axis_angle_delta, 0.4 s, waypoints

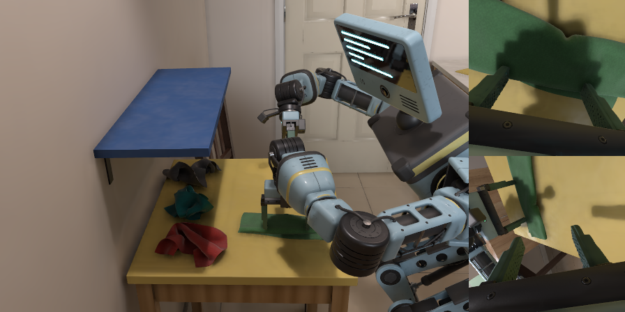R 497 -57 121, 0 71 -71, 1 -71 -71, 65. L 518 156 28, 0 0 -100, -100 3 0, 99. Base. Camera 561 1156 715, 8 -90 -44, -100 -6 -5

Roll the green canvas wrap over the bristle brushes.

right position: 0.0 0.0 0.1
left position: 0.0 -2.0 -0.2; rotation: 0.47 -0.29 0.83 0.5
base: 0.0 0.0 0.0
